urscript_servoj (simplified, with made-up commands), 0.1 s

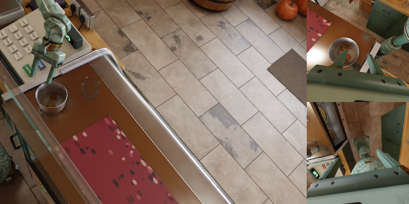R joints 123 5 -94 89 -92 110 -133, 346 42 284, 0 0 -100, 0 -100 0, 110. L joints 59 107 -67 113 -72 73 85, 311 431 131, 27 -52 -81, -93 -35 -8, 60. Torso joints 673. Camera 941 145 1184, -25 47 -85, 62 74 23
right: servoj([2.1518, 0.0915, -1.6369, 1.5492, -1.6124, 1.9186, -2.3187])
right: rq_move(0)
left: servoj([1.0251, 1.8707, -1.1742, 1.9792, -1.2535, 1.2697, 1.4873])
left: rq_move(115)
set_torso([0.673])

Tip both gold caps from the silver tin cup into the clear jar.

left: servoj([1.0255, 1.8532, -1.2103, 1.9499, -1.2136, 1.2702, 1.3557])
